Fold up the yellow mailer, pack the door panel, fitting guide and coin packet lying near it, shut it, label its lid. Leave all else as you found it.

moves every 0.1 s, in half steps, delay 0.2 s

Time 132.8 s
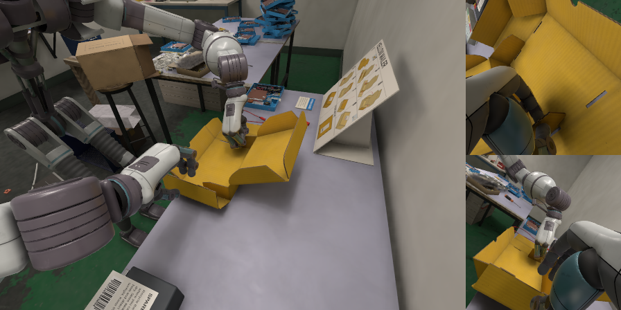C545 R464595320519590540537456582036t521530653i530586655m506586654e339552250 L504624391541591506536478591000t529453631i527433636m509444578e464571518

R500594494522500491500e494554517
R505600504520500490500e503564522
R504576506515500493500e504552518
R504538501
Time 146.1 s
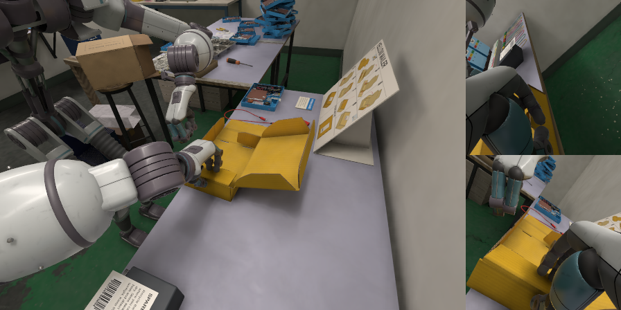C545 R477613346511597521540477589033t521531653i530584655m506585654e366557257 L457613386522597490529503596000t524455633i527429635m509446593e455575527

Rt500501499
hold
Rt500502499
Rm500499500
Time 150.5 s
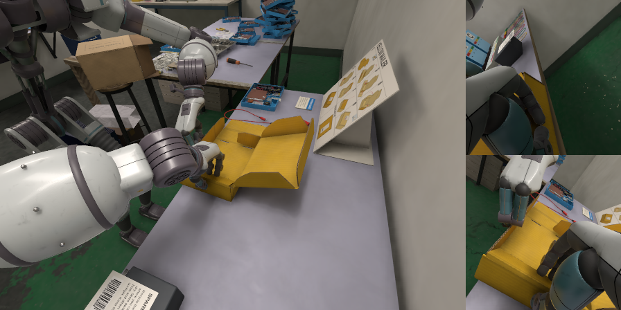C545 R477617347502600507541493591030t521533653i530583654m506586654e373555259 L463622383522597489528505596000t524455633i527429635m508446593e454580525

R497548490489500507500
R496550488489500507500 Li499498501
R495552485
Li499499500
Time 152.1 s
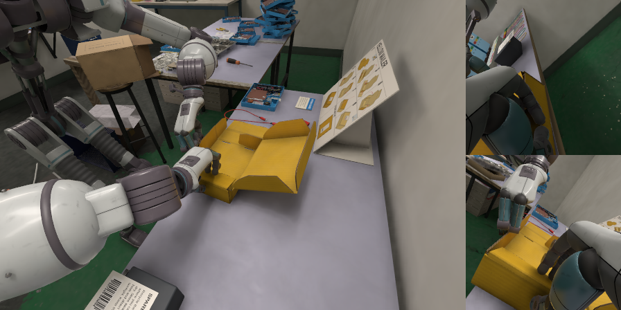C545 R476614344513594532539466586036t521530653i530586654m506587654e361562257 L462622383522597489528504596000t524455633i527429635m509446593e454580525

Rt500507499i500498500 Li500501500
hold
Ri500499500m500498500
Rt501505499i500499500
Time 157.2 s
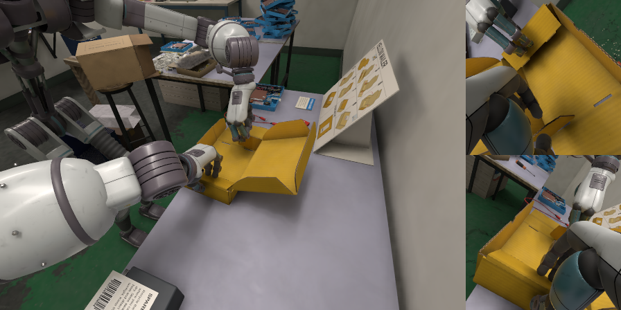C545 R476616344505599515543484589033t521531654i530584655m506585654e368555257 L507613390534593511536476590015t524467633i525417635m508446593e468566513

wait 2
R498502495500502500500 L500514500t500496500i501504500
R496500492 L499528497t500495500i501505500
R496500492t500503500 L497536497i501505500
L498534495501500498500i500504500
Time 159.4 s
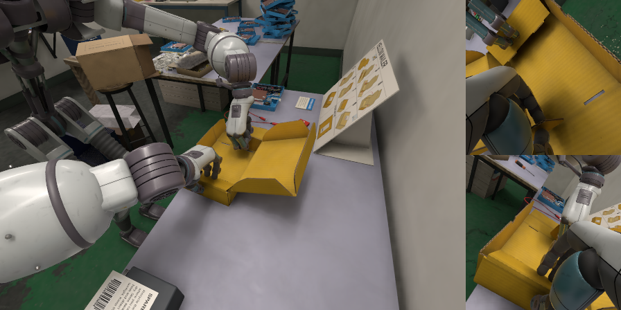C545 R475616343506599516544484588033t521531653i530584655m506585655e366555256 L506624389535593511536475590000t524457633i528434635m508446592e467571512

Lt502485492i503516491m500500496
Lt503480489i504519487
Rt500501500m500497499 Lm500500496
Lt503479489i504520487m500500496
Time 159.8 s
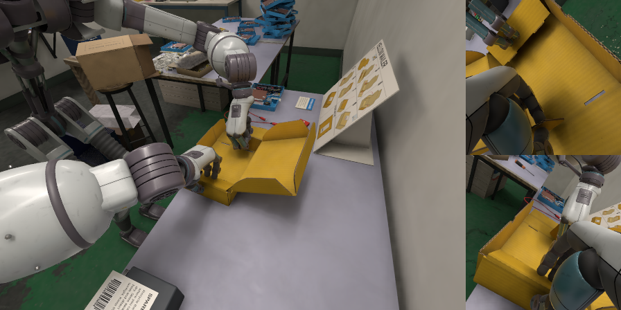C545 R475616343506599516544484588032t522532653i530584655m506585655e366555256 L506624389535593511536476590000t524456633i529435635m508445589e467571512

hold
L502500501503500499500m501500496
Rt500500501
Lm500500496
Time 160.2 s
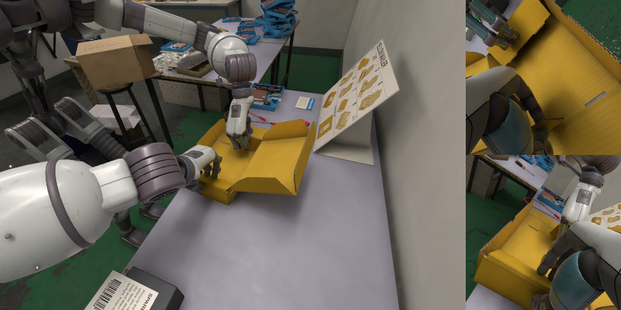C545 R475616343506599516544484588032t522532653i530584655m506585655e366555256 L506624389535593511537476590000t524455633i528434635m508445584e467571512

hold
Rt500499500 L500506506499500496500m500499498
L497512514498500493500
L497516516497498490500
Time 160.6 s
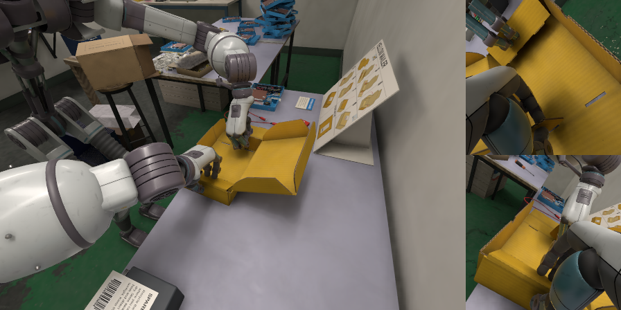C545 R475616343506599516544484588032t522532654i530584655m506585655e366555256 L506624389535593511537476590000t524455633i528434635m509445580e467571512

L495518513499498491500
L497518508500500494500
L499514504
hold
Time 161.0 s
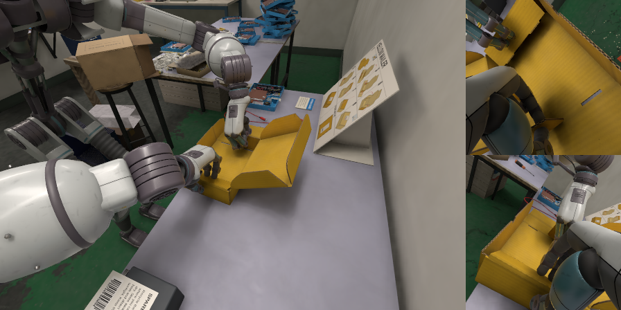C545 R475616343506599516544484588033t521531654i530584655m506585654e366555256 L505625391540591508536476590000t525455633i528434635m509445579e464572516

L503508503
hold
R502506501497500501500t500505500i500496500m500499500
R505512504490498505500t500506500i500494500m500499500
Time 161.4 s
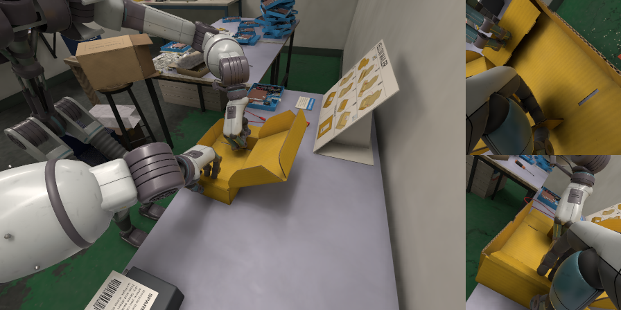C545 R475616343506599516544484588033t521531654i530584655m506585654e366555256 L505626391541591507536476590000t525455633i528435635m509445579e464572516

R506518506487496508500t500506500i500499500m500501500
R506522506484498509500t500502499m500501500
R504522501487500506500t500507498i500495499m500498500
R502518501492500504500
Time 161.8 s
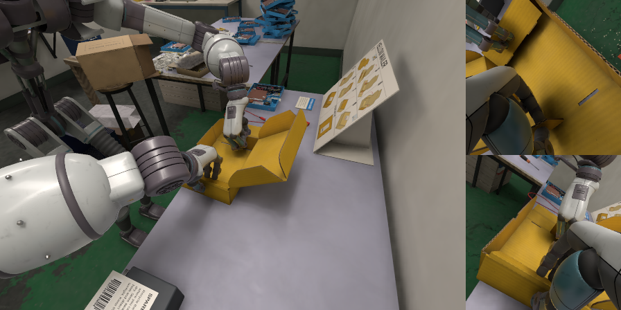C545 R476617344502600509543490590028t522535654i530582655m506585654e370554257 L505626391541591507536476590000t525455633i528435635m509445579e464572516

hold
Rm500498499
hold
R503514499497500501500
R501520498495500502500
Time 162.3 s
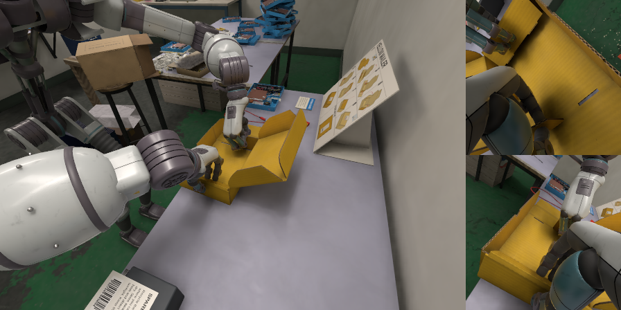C545 R476618344501600505543495590028t521535653i530581655m506584654e372553258 L505626391541591507536476590000t525455633i528435635m509445579e464572516

R499526496492500504500
R498530495490500505500
R498534493489500507500
R497536490
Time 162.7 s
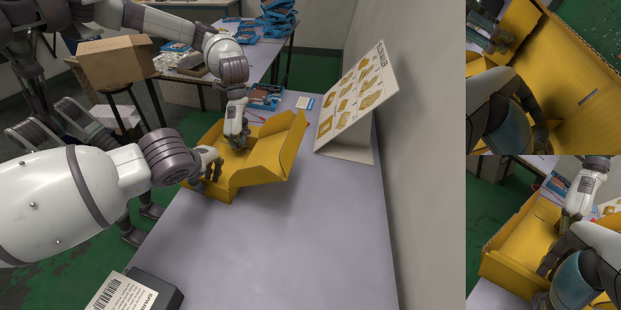C545 R476619344500600503544497590027t521535653i530581654m506584654e373553258 L505626391541591507536476590000t525455633i528434635m509445579e464572516

R495538490
hold
R495536490
hold
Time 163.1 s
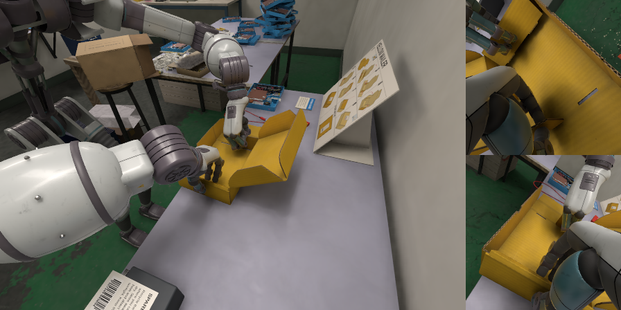C545 R476619344499600501544500590026t521536653i530580654m506584654e375552259 L505626391541591507536476590000t525455633i528434635m509444579e464572516

Lt501480488
R497534490
R495524490497498501500e498498499
R496514488500498500500
R498504489503500499500
R497496490504500499500
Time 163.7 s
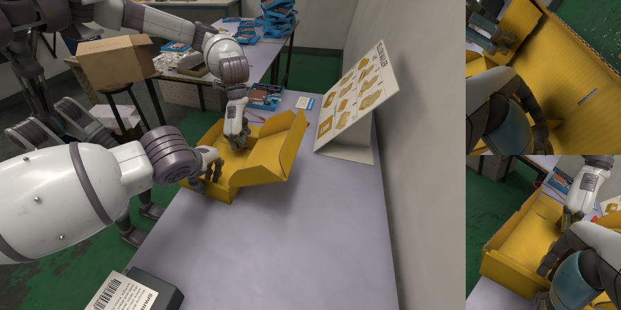C545 R475619344499600502543499590026t521537653i530582654m506585654e373552258 L505626391541591507536477590000t525455633i528434635m509444579e464572516

R498496493503500499500
Rt501503499i499492498
hold
Ri500491498
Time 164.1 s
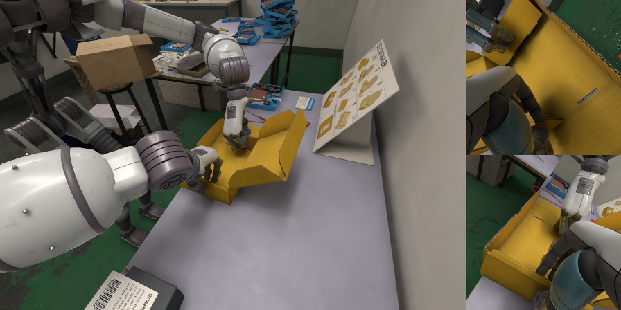C545 R475618343500600505543495590025t521538653i530584655m506585654e372552257 L505626391541591507536476590000t525455633i528434635m509444579e464572516

hold
R500500487i500492498 L502508494502496501500
R501500473500496500500 L498508480502494501500
R503500456500492500500t500503500 L495508466503492499500
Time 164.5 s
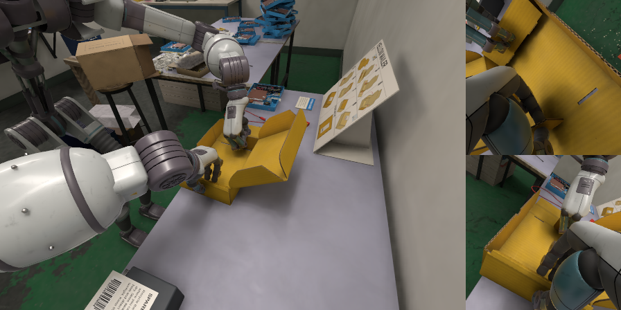C545 R475618343500600505543496590025t521538652i530583655m506585654e372552257 L505626391541591507536476590000t525455633i528434635m509444579e464572516

R505502444499490502500 L491508459504490499500e515508459
R506502443499492502500 L492508457504490499500
R504502446499492502500 L495508460503490499500
R503502461 L495510473
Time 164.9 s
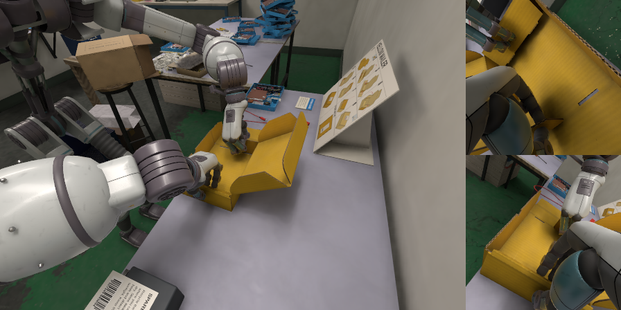C545 R476618336500600505539495592024t521539653i530583655m506584654e370552257 L504626385541591509532477592000t525455633i528435635m509444579e465574511

Ri500492498 L500508489502496501500
hold
R499502497
hold
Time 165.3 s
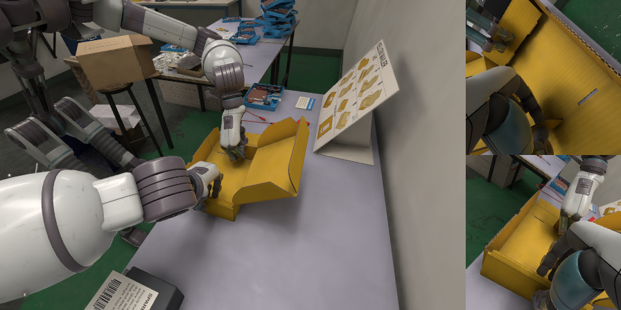C545 R477618328500600505536495593024t521539653i530583655m506584654e369552256 L503626378540591511528477593000t525455633i528434635m509444579e467575505

L501500498500500500500
hold
hold
L501506503
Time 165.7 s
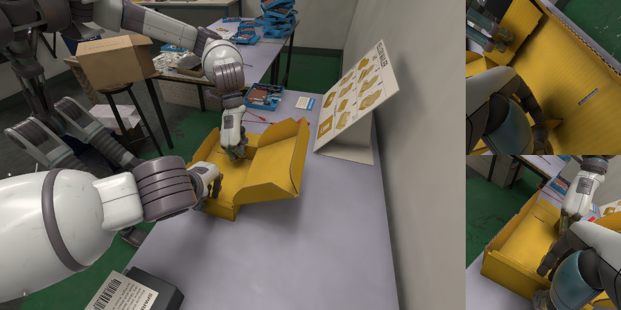C545 R477618328500600505536496593024t521539653i530582655m506584654e369552256 L503625378540591509529478593000t524455633i528435635m509444579e467575506

L500500500500500500500
hold
hold
hold
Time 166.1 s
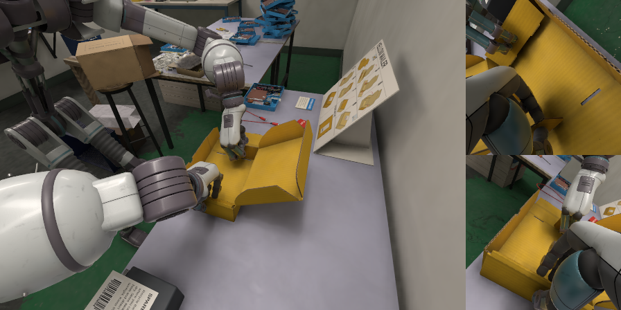C545 R477618328500600505536496593024t521539653i530582655m506584654e369552256 L502625378540591508529479593000t524455633i528435635m509444579e467575506

Rt501502499
Lt501490495i502511494
Lt499500500i500501500
Rm500499500 Lt500501500i500499500
hold
Rt501504499 Lt501500500i500499500
Rt501505499m500499500 Lt501501500i500499500
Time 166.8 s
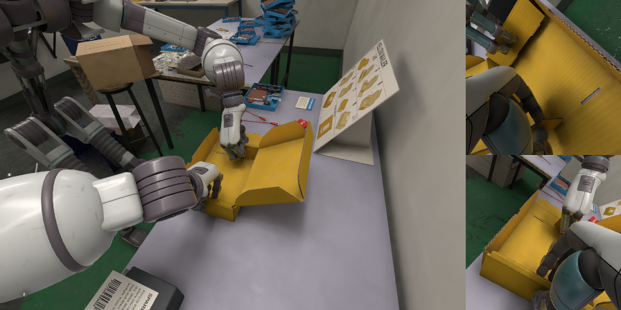C545 R477618328500600505536496593024t521538653i530581655m506583654e369552256 L503625378540591509529478593000t523457633i528434635m509444579e467575506

Rt501506499i500493499 Lt500505500i499494500m500500501
Lt500510501i498489500m500500503
Rt501508498i500492498m500498499 Lt500508500i499490500m500502510
Rt501510497i499491497m500497499 Lt500503500m500502510
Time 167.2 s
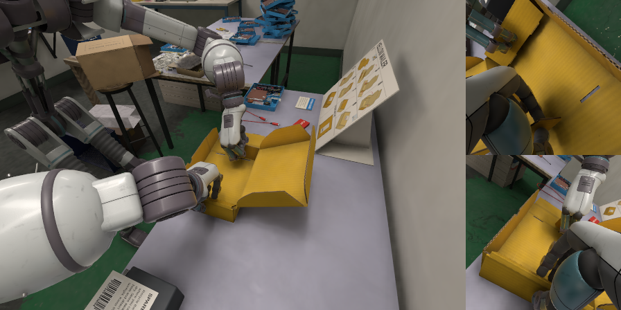C545 R477618328500600505536496593024t521538653i530581655m506583654e369552256 L503625378540591509529478593000t524458633i527431635m509444579e467575506

Ri499490497 Lt500499500m499500509
R500500500t501511497 Lt500497500
Rt502512497i500490497m500497499
Rt502513497i500489497 Lm500500501
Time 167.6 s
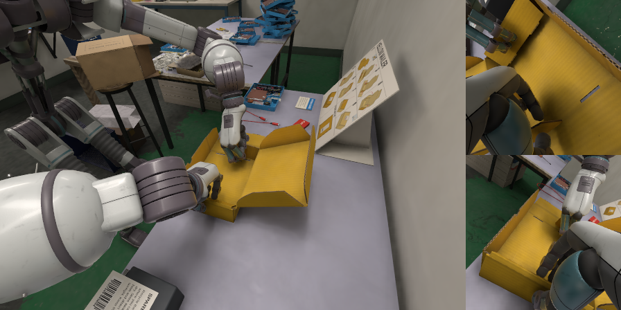C545 R477618328500600505536496593022t521538652i530580655m506582654e369552256 L503625378540591509529478593010t524465633i526421635m509446590e467575506

hold
Lm500500501
L497480503504498499500t500498500i500504500
Rt501511497i500490497 L488444509t500496500i500505500
Ri500491498m500498500 L477422500502498501500t500496500i500505500
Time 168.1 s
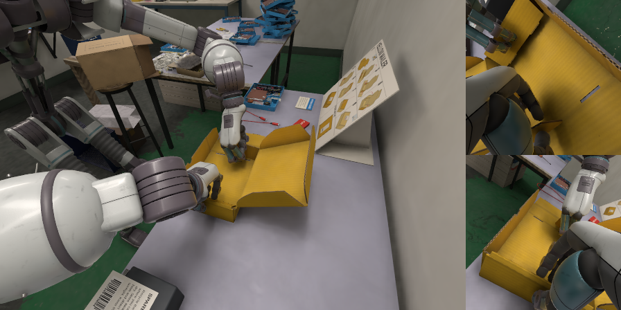C545 R477618328500600505536496593022t521539653i530580655m506582653e369552256 L503625378540591510529478593009t524462633i526421635m508446593e467575505

Rt501510498 L465426485501498504500t500496500i500505500
Rt501509498 L451448459498500506500i500503500
Rt501508498i499492498m500499500 L438470436497502508500t500497500
Rt501507498i499494498 L430488422497502509500t500501500e513514433
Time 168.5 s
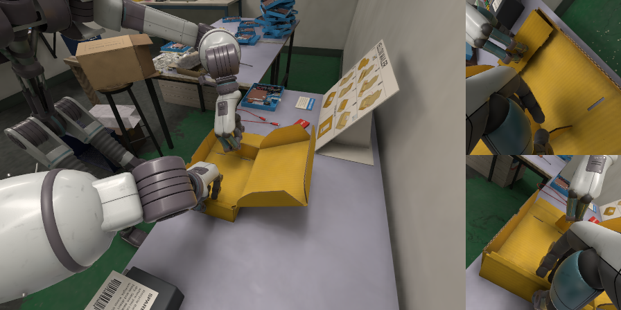C545 R477618328500600505536496593022t521539653i530580655m506582654e369552256 L498612378540591511528476593002t524458633i527427636m508446593e469571505

Rt501505499m500501500 L426492416495500509500t501498499i501504499m500500499e511516427
Rt501504499i500495498 L426494416495500509500t500499500i500501500m501500500
Ri500495499 L425494418494502511500t500498499i500501499m501500500
Rt501506499m500499500 L429494420494502511500t500498500i500499500m500500501
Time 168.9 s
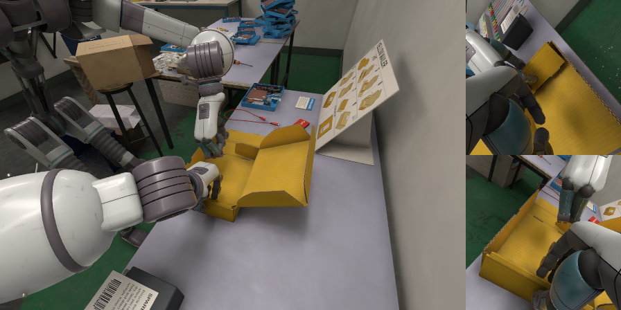C545 R477618328500600505536496593022t521538653i530580655m506582654e369552256 L482608360534594508530481594000t524456633i527430635m508446592e473574487

Rt501508498i500493498m500498500 L432496423495502509500i500499500
R499502504500498500500 L445508427495500507500
L463528438
Rt501507499 L481534457
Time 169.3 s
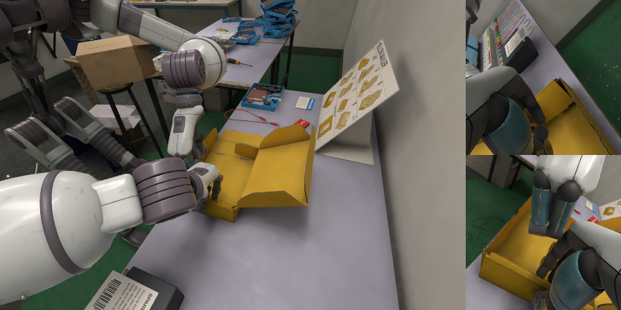C545 R477618328499600505536495593023t521537653i530579655m506582654e369552256 L469607346528596504532486594000t524454633i527430635m509446593e473578475

L494520481
hold
Ri500494499
Rt501505499i500495499
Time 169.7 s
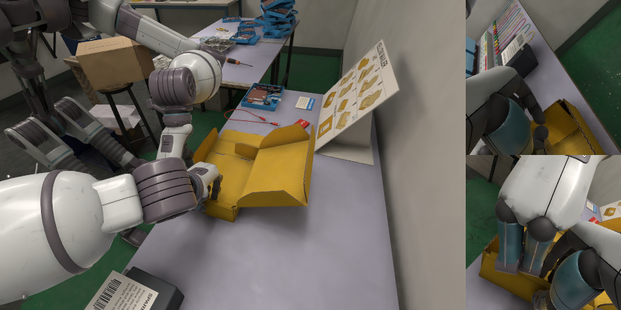C545 R477618328500600505536495593022t521538653i530579654m506582654e369552256 L464612336526596504532487594000t524454633i527429635m509446593e471582467

Rt500504499i500496499m501500500 L500500500
Rt500503499i500497499
Rt500502499m500501500 L500498500
hold
Rt501504499m499500500
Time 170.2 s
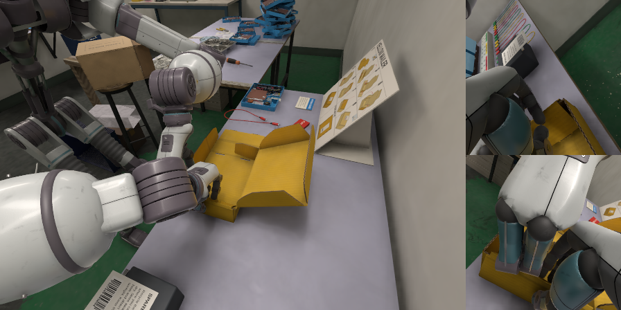C545 R477618328500600505536496593023t521537653i530580655m507582654e369552256 L464612336526596503532488594000t524454633i527429635m509446593e471582467

R500502500t501508499i500494499m500498500
Rt501510497i500493498
Rm500498499 L501502498
Rt501507498i499494498m500499499 L498512495
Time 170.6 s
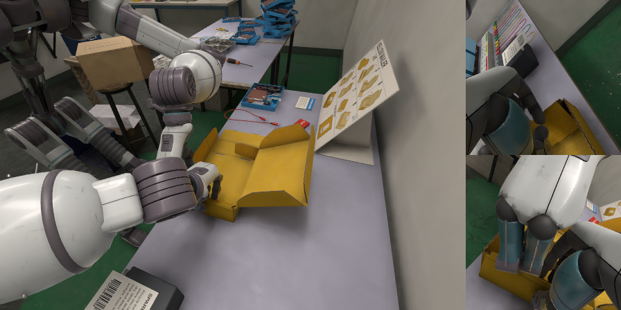C545 R477618328500600505536496593022t521538653i530579655m506582654e369552256 L464611336526596503532488594000t524454633i527429635m509446593e471582467

Rt500505499i499495499 L493524491498498499500
Rt501508499i500494499m500499500 L494536494
Rt501510498i500493498 L497540497
Rt501509498i500493498 L499550502i499497503
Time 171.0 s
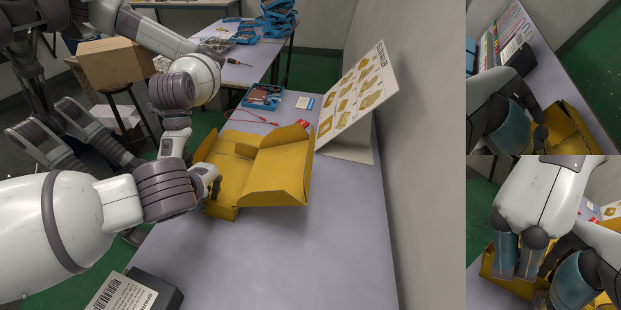C545 R477618328500600505536496593021t521538653i530579654m506581654e369552256 L463614335527596503531489594000t524454633i527431634m509446593e471583466

Rt501506499i500494499 L499556504
Rt501504499i500496499 L498550506i498492507
Rt501503499i500497499m500501500 L499546508i498491509
R503502499t501502499i500498499 Li497489510
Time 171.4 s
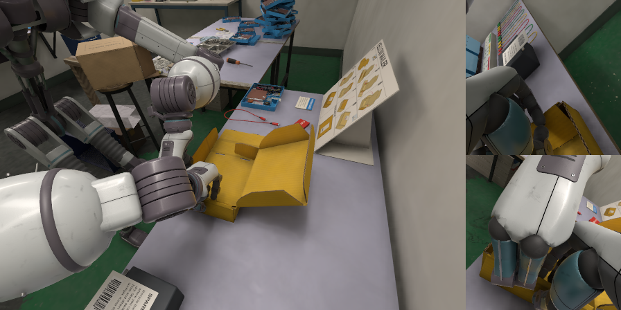C545 R477618328500600505536496593021t521538653i530578655m506580654e369552256 L464615334526597500530492595000t524454633i529436629m509446593e469585467

L497544508i497488511
Li497486512
Rt502507499i500496499m500499500 Li497485512
Rt502510498i500495499 Li497484511
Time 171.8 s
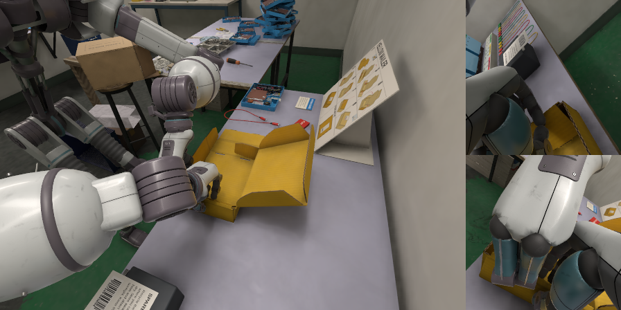C545 R477618328500600505536496593023t520537653i530578654m506581654e369552256 L463615334525597499530493595000t524454633i528435631m509446593e469585467

Rt502511498m500498500 Li497483511
Rt502509498m500499500 L500546506
Rt502506499i500497500 L501544504i497482510
R504504501t501502500i500499500m500501500
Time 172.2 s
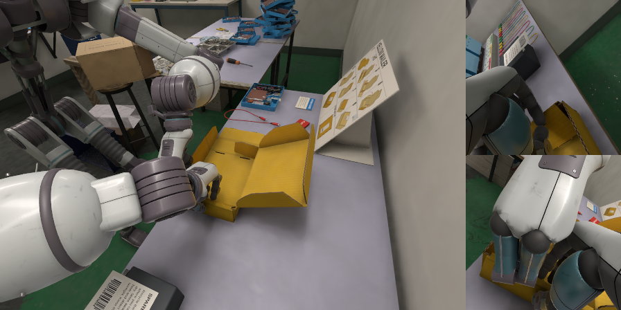C545 R476618328500600505536496593021t520537653i530577654m506580654e369552256 L463615334525597499531493595000t524454633i528433634m509446593e469585468

R506508502497498501500t500500499i500501500 Li497482509
R506512502t500501500i500502500m500502500 Li497483509
R508514503497498501500t500502499
R508514501497498501500i500502500m500502500 Li498488506
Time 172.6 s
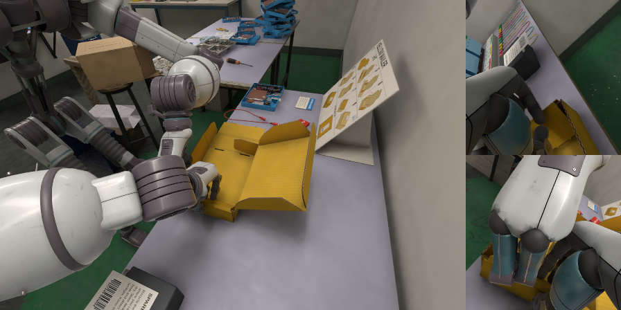C545 R476618328500600503535497594027t520531654i530577654m506581654e369552257 L463614334525597499531493595000t524454633i527427637m509446593e469585468

R508512503497498501500t501505499i500504500m500503500 Li499492505
Ri500505500m500504500 Li499497503
Rt502505499i500503500m500503500 L504538506i500500501
R504504499m500502500 L505542504i501503500
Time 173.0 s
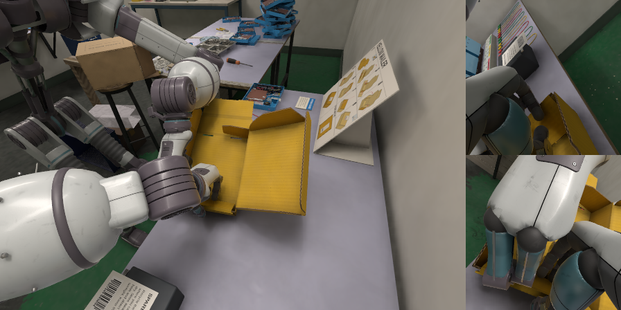C545 R477620328499600502534499594035t519528654i530582654m506585654e371553257 L463616334525597498531494595002t524454633i525419641m509446593e469586468

Rt502507498m500501500 Li501505499
R504504499499500502500t502505499i500499500m500502501 L504544506i501506499
Rt502502500i500496500 Li501507499
R505506498497500501500t502500500 L506546508i501508498
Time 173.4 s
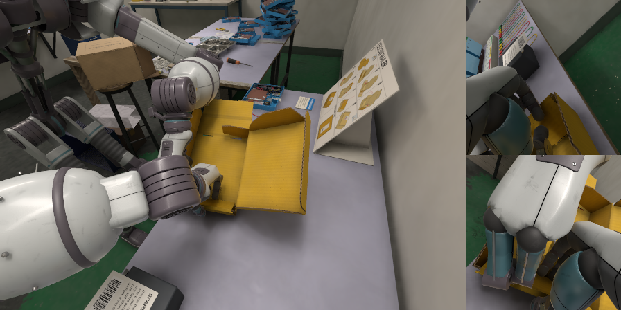C545 R477620328499600502534499594035t520529653i530583654m506587654e371553257 L463616334525597498531494595000t524454633i525421639m509446593e468586468

R503508497i499500500 L506546508i502509498
R501510496495500502500t502515497i500493498m500495499 Li502510498
R502510494t503528493i500484495m500491497 Li502510497
R504508495t502522494i500486495 Li502510497
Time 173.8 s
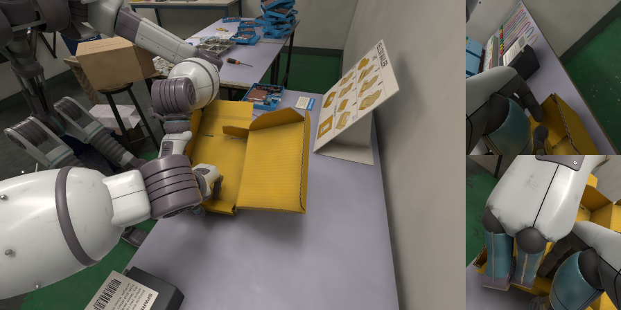C545 R477621328498600500533500594034t521530653i530581655m506588655e371553257 L463616333525597497531495595000t524454633i526424638m509446593e468587468

Rt501518495i499487496m500494498 Li502509498
R505506498497500501500i499487496m500494498 Li501507499
Rt501516495m500493498
Rt501516495i500484495m500492498
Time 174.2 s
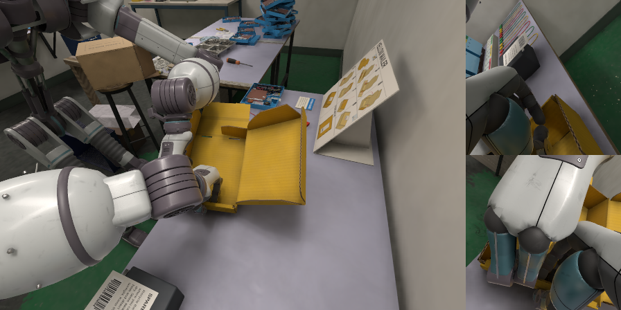C545 R476621328498600499533502594016t522542651i530575653m506582653e372553258 L463616333525597498531494595000t524454633i527431634m509446593e468587468

Rt501517495i500482494 Li500501502
Ri499481493m501491497 L504546508512502496500i500499503
Rt501518494i499480493m501490497 Li499497504
R503508492t501519493i499479492m500489496 Li499496505
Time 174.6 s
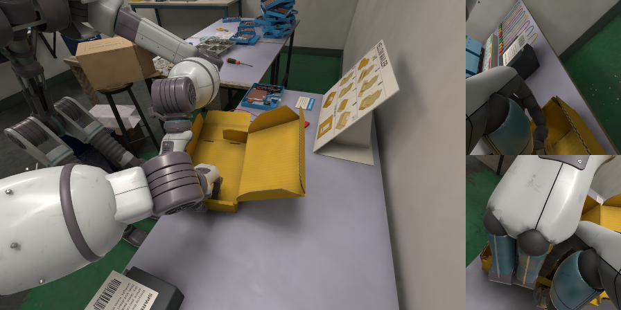C545 R477621328497600498533502594014t522544651i530576654m506581653e372552258 L463616334525597499531493595000t524454633i528436632m509446593e469586468

Rt501520493i500479492 Li499494505
Rt501521492i499478491m500489496 Li499493505
Li499493505
Rt502524491m501489496 L504538508i499493505
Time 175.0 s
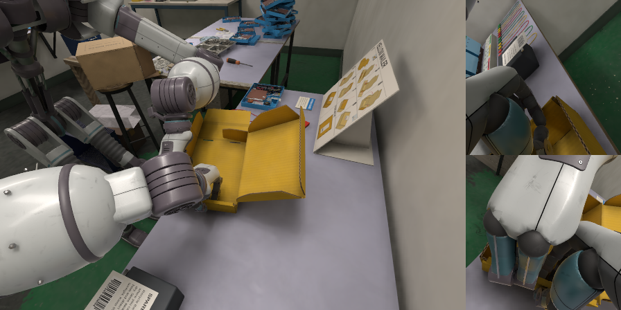C545 R476621328498600499533502594014t521543651i530575654m506581653e372552258 L463616334526597499531493595000t524454633i528433634m509446593e469586467

R505508493 L504528508i499494505
Rt502526490i501478491m501489496 L504522508
Rt502528489i500477491m500488496 L502520505
L503518503
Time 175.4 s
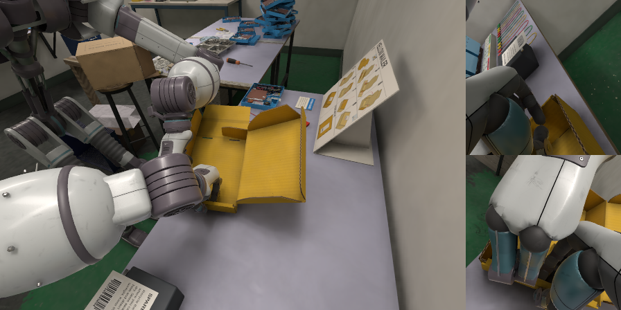C545 R476621328498600499533502594012t521543651i529573653m506579653e372553258 L463615334526597499531492595000t524454633i527429637m509446593e469586467

L503516503
Rt502526490i501479491 L503514503i500498501
hold
Rt502527489i502478490m501490496 Li500499500
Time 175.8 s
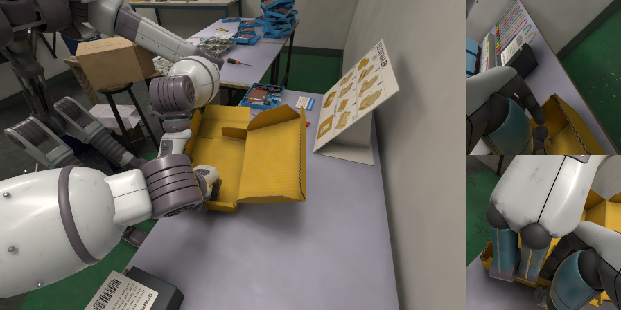C545 R476621328497600499533502594007t520545651i527570653m506575652e372553258 L463615335526596501531491595000t524454633i527428637m509446593e469585467

hold
Li500499500
hold
Ri497479491 L502512501t500501501i500497501
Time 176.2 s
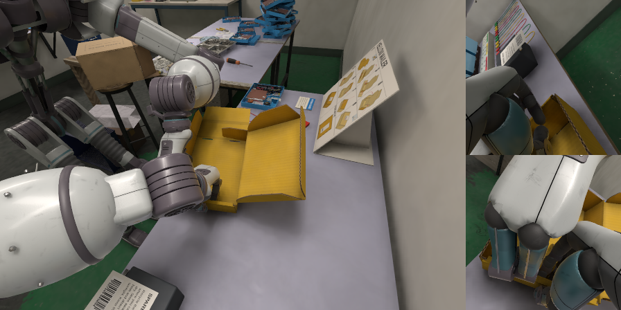C545 R477621328497600499533502594006t521546651i532570653m507575653e372552258 L463615335527596501531490595000t524454633i527429636m509446593e469585467

L503504503t500501500
L504494508t500501500
L503484510
Rt502525490i502477490 L504478508i500499500
